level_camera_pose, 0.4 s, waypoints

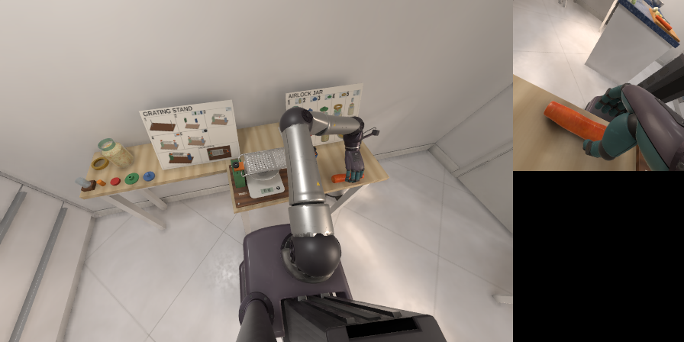R 459 717 442, 10 99 2, 16 0 -99, 56, tips 15 12 124, 21 82 125, 4 83 125, -12 83 122, -28 85 109. Base. Camera 778, 0 85 53, 100 0 0
R615679361510599502516500401056t500500500i500500500m500500500r500500500l500500500 B500500500

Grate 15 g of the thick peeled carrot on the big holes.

R616685361511599502516500401046t501508500i500495500m500496500r500496500l500497500
